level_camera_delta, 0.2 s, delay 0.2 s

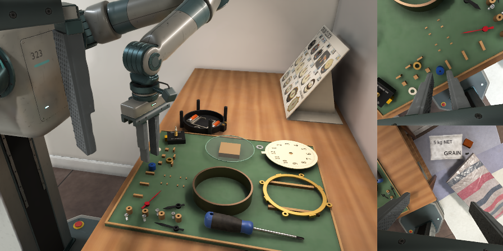R -157 159 214, 0 100 0, -74 0 -68, 128. L -105 452 670, 0 100 0, -56 0 -83, 28. Base. Camera 508, 0 48 88, 100 0 0

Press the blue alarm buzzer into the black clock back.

R500500500500500500500 L504518497 B500500500
